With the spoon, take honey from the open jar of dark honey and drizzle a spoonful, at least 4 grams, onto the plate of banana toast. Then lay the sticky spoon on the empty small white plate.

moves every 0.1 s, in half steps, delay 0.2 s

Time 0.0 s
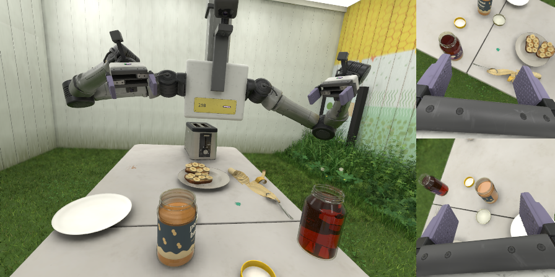C513 R452500378546552428412515455094e366507450 L598496410429557460454505589094e650527483

hold
B500496501
B500487503
B500475506
B500462509
B501452512
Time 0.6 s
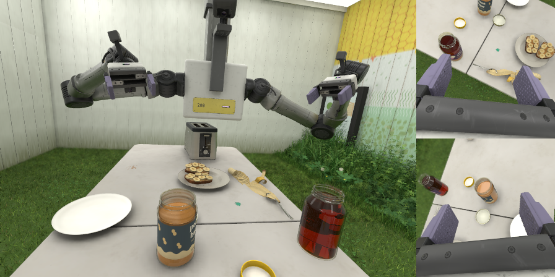C513 R451501377547552429412516454094e364507449 L596496410429558459453505588094e648527483

B500444514
B499439515
B498436516
B497437516
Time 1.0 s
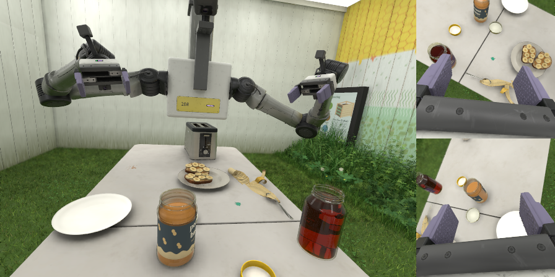C513 R433500372549552430414515451094e347507442 L578496410430557457450505586094e630527486

B497440515
B497446513
B497455511
B497465509
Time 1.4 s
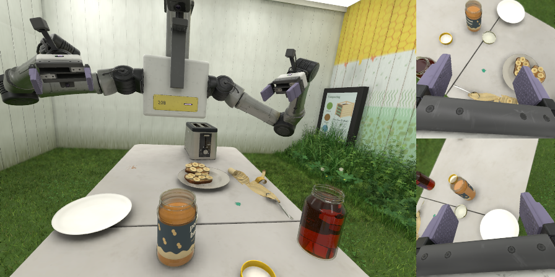C513 R412500366552552433417515447094e323507432 L554496411432557454446504584094e603527489

B498477506
B499490503
hold
hold
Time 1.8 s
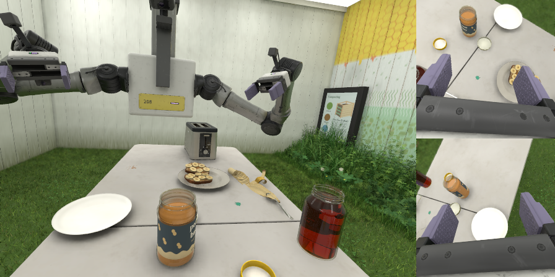C513 R401500363554552434418515445094e309507426 L542497411434557452444504583094e587527490

hold
hold
hold
hold
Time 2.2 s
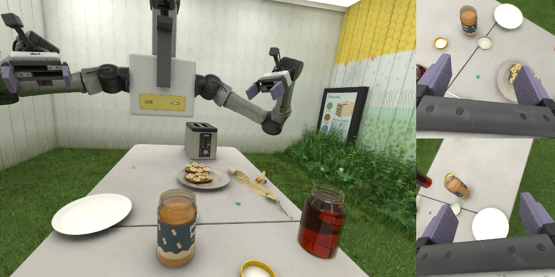C513 R403500363554552434418515445094e309507425 L544496412434557452444505583094e587527490

hold
L500508492502496498497
L499518482502488496487
L499534470504480494500
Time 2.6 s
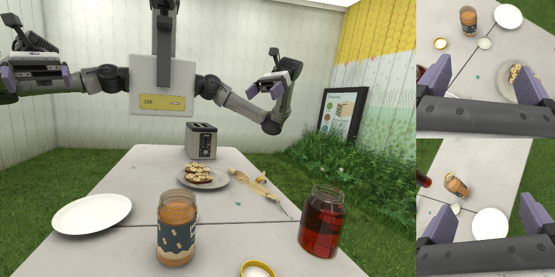C513 R402500363554552434418515445094e309507425 L544496411434558452444504583094e587527490

L502548458508472492482
L506558452510468492500
L510560454510466492489
L514566457510464492500
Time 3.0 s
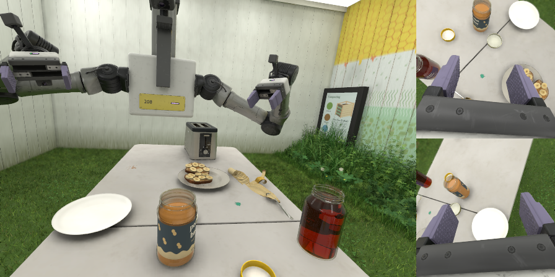C513 R402500363554552434418515445094e309507425 L544507403448564444429503570072e587528490

L518568461510464492488
L524572463512464493500
L528574467512464493488e486524491
L531576471512464495500e484528495
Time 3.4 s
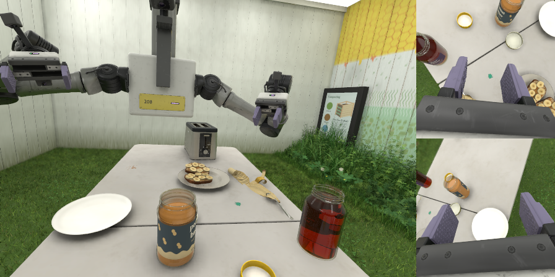C513 R402500363554552434418515445094e309507425 L547519395465570438415502552051e586530489

L535578478512466497491e484526497
L539582482514466497500
L543586486514464497500
L545586490514464499500
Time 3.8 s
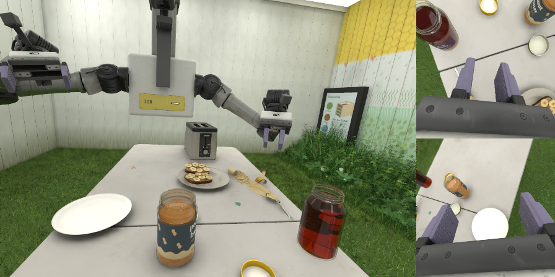C513 R402500363554552434418515445094e309507425 L554536389483577439404502528033e582535488

L548590494514466499500
L552592498512466501500
L552594504512466501500
L548592508512468501500
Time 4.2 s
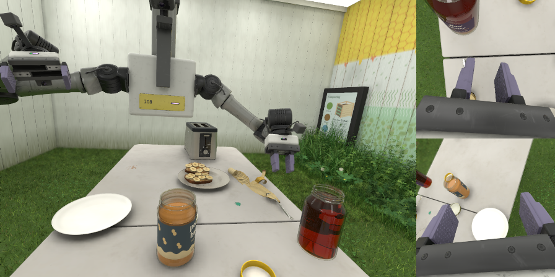C513 R402500363554552434418515445094e309507425 L564556387499584445400501502033e579541489

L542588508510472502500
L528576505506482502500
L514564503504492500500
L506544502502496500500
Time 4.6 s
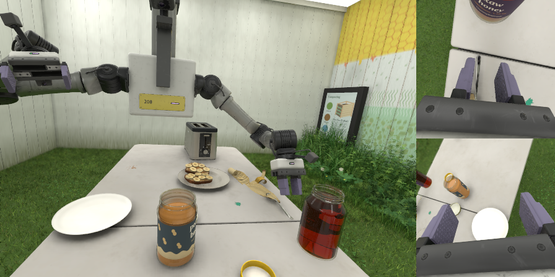C513 R402500363554552434418515445094e309507425 L574575388509588453402500480033e576546490

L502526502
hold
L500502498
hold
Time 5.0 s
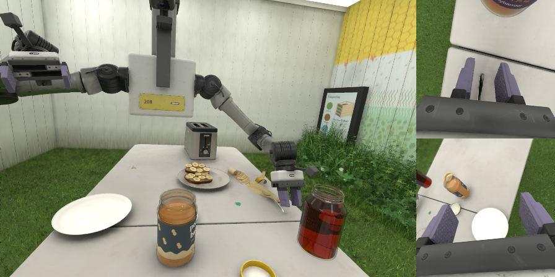C513 R402500363554552434418515445094e309507425 L575584389510588455403500478033e573549491

hold
L495502514500500500497
L493508530500498500496e499504530
L490512548e500504546
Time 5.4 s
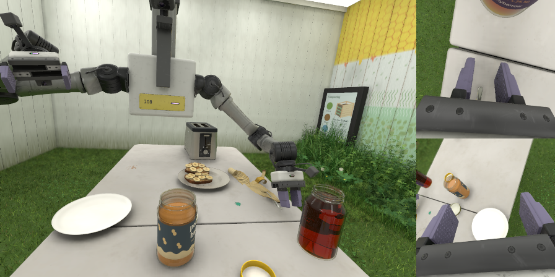C513 R402500363554552434418515445094e309507425 L575584389510588454403500478033e573549491

L487516553500498500500
L490512544
L493508528
L497502512
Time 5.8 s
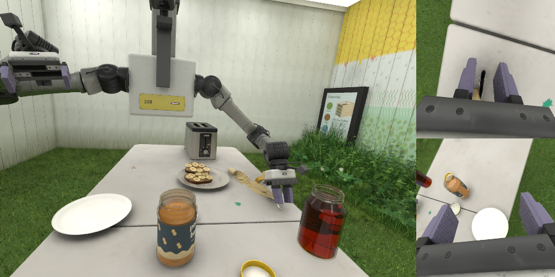C513 R402500363554552434418515445094e309507425 L573587399511588454403500476029e573549500

hold
hold
hold
L500504500
L500506500500498498500
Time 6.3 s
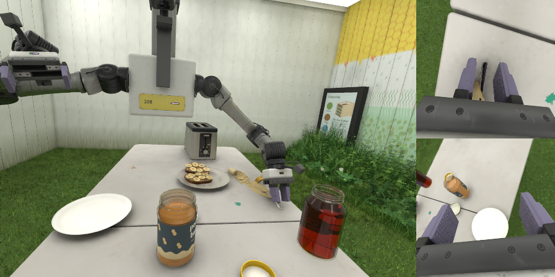C513 R402500363554552434418515445094e309507425 L572587401511588454403500476029e574549503

L500510502500498498496
L500510502500498500500
L502512502500498500493
L502510500
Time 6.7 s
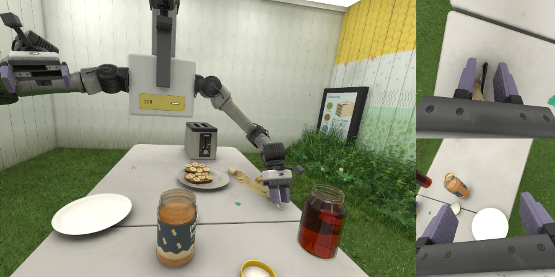C513 R402500363554552434418515445094e309507425 L572589401512588455403501475025e573550504

L500510500
L500510500
L500512500
L500512500
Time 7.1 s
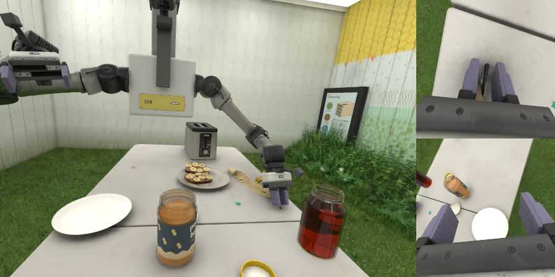C513 R402500363554552434418515445094e309507425 L573591401513588455403501475022e573550504

L500500500
hold
hold
hold
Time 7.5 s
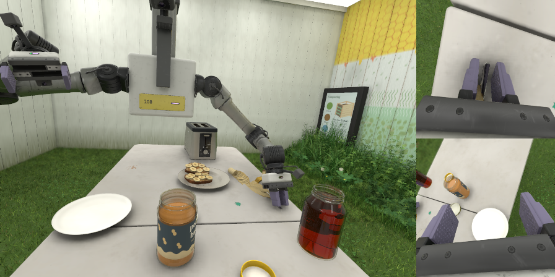C513 R402500363554552434418515445094e309507425 L573591401512588455403501475022e572550504

hold
hold
hold
L500498500500500500478
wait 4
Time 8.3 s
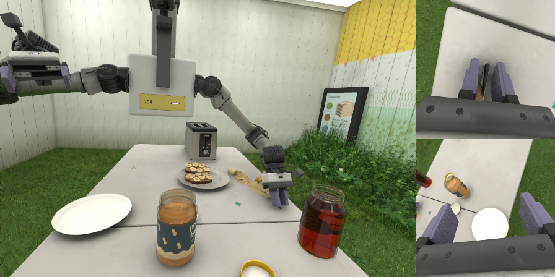C513 R402500363554552434418515445094e309507425 L573591401513588455403501475016e572550504

hold
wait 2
L496498494
L491496486
L482496467
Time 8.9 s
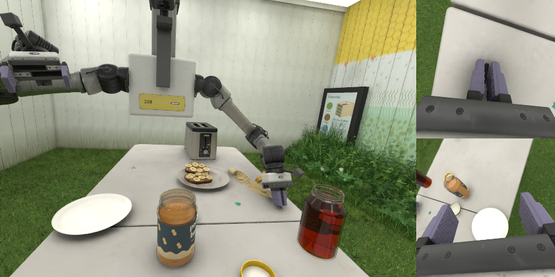C513 R402500363554552434418515445094e309507425 L573591401513588455403501475008e572550504

L474496453
L470486451500502500500
L472472457500506500500
L476450467498512500500
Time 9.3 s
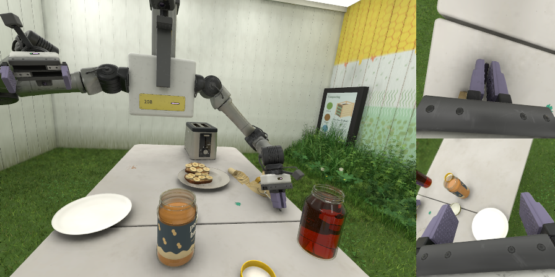C513 R402500363554552434418515445094e309507425 L568590393512588455403501475008e569554495

L479428473496516502500
L485412471492520502500
L490402465488522501500
L492398464486524503500
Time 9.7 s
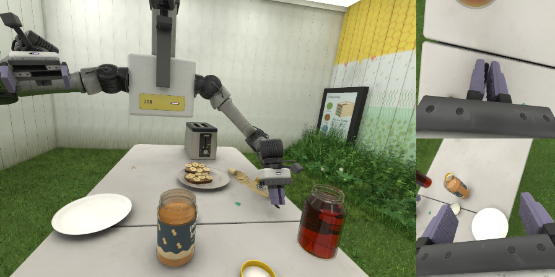C513 R402500363554552434418515445094e309507425 L563580387509588453402500482008e570552489

L494398464486526503500
L494400464484526503500
L494404464484526505500
L496416460486526505500e504480460
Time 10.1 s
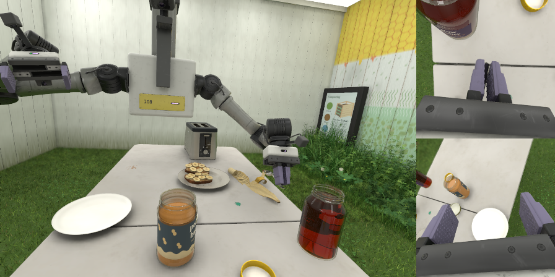C513 R402500363554552434418515445094e309507425 L561556378496582442400498503008e576543480

L498426456486526505500
L496436452486526507500
L500446450486524507500
L503458446486524505500
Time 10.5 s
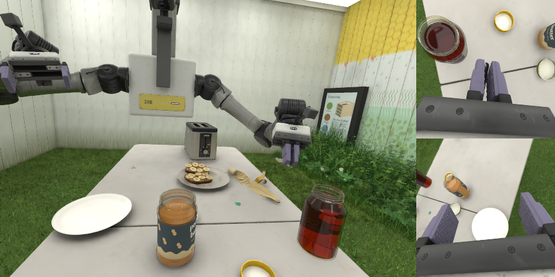C513 R402500363554552434418515445094e309507425 L560540371483575437402495520008e576540473

L505470440484524505500
L507482436486522507500
L507490434486522507500
L509494432486522505500
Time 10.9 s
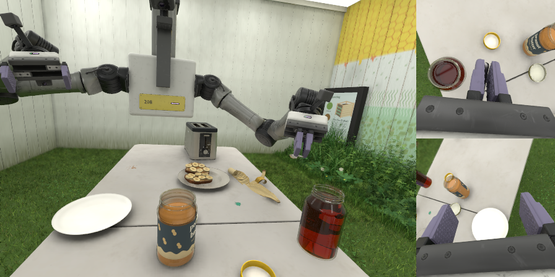C513 R402500363554552434418515445094e309507425 L561530357465566433409494541008e573535459

L511498434488522505500
L511498440490520508500
L510498450490518506500
L508498466492512504500
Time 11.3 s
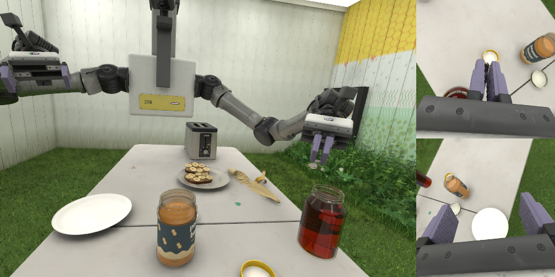C513 R402500363554552434418515445094e309507425 L563528343451557435418494556008e567530446

L503500480496506502500
hold
hold
L502500500
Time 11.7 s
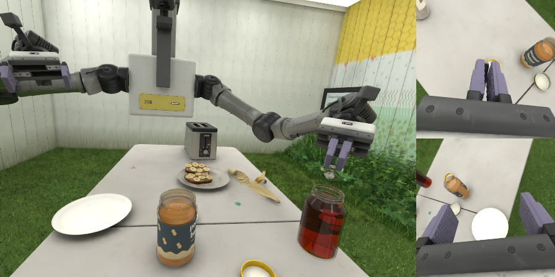C513 R402500363554552434418515445094e309507425 L564528336444553436423494563008e564526440

hold
hold
L502506504496500504500
L504512506492500508500
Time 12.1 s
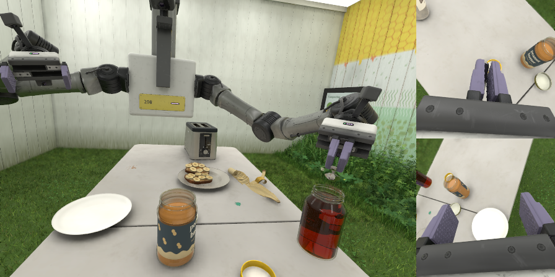C513 R402500363554552434418515445094e309507425 L565528336444553436423494563008e564526440

L508522510485500513500
L509528514479500515500
L513532519479500515500
L513530519481500515500e487540519
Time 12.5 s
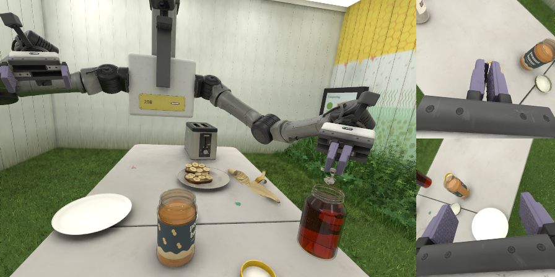C513 R402500363554552434418515445094e309507425 L565531337441545433423494563008e564530442

L515530519481500515500
L513528517483500513500
L511522513490500508500
L508512508494500506500
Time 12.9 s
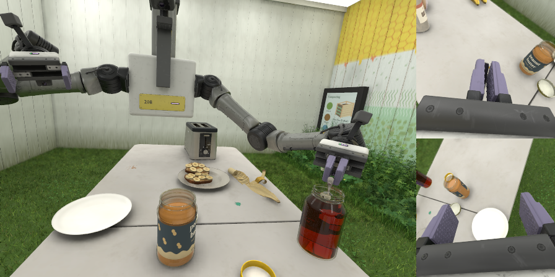C513 R402500363554552434418515445094e309507425 L568537341437528427424495564008e562539447

L502506504
hold
hold
hold
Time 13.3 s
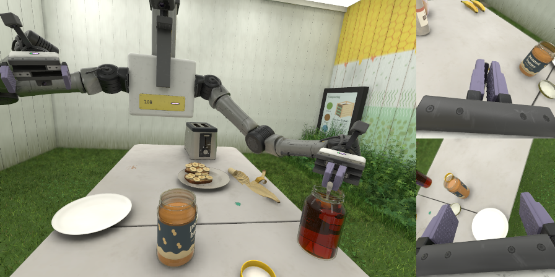C513 R402500363554552434418515445094e309507425 L570541343436521426424495565008e561541449

L483478477521500483500
L466462454544500464500
L464478448562500449500
L472514459573500441500
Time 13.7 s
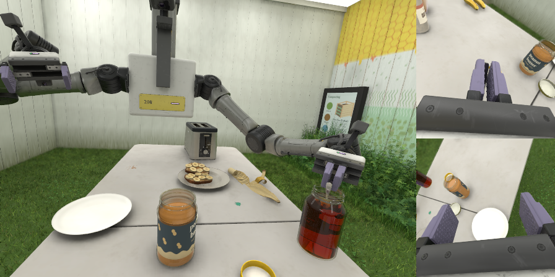C513 R402501364554552434418515445094e309507425 L568540342437528428424494564008e562539448

L481548475575500441500
L490564490569498445500
L498552498550498458500
L502532502531500475500
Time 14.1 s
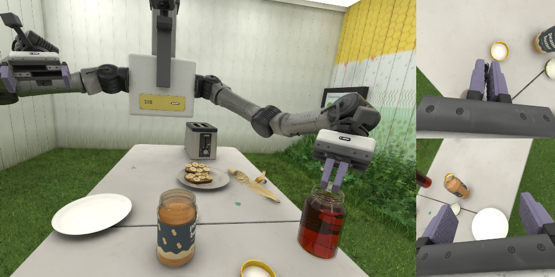C513 R402500363554552434418515445094e309507425 L562541333459580456422494562008e559518431

L502518504515500489500
L500506502
hold
hold
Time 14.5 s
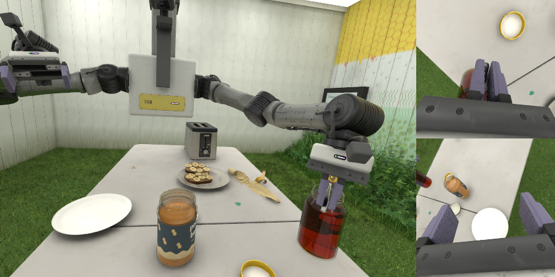C513 R402500363554552434418515445094e309507425 L562549333478595479420495559008e550508421

hold
hold
hold
hold
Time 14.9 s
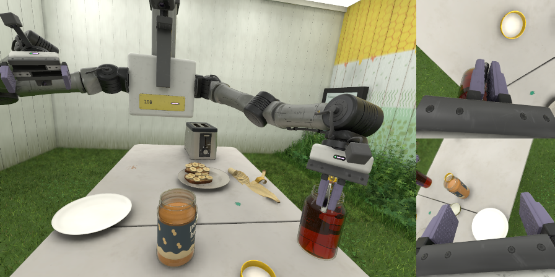C513 R402500363554552434418515445094e309507425 L562549333479595479420495559008e550508421

hold
hold
hold
hold
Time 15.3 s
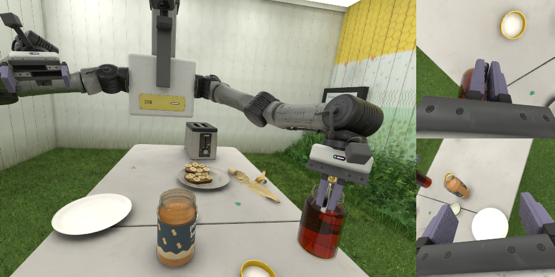C513 R402500363554552434418515445094e309507425 L562549333479595479420495559008e550508421

hold
hold
hold
hold
